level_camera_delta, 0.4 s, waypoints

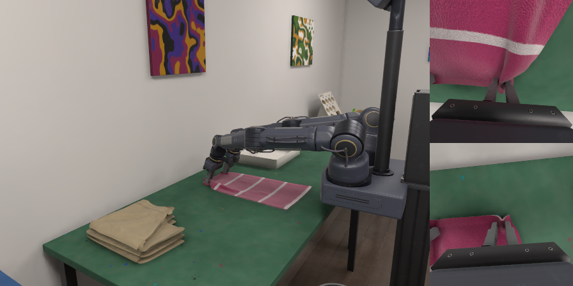R 49 592 1738, -29 93 20, 57 0 82, 17. L -44 594 1602, -30 93 20, -57 0 -82, 17. Base. Camera 1416, 0 24 97, 100 2 0

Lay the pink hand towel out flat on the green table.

R503503504500500501511 L496502495500500500511 B500500500
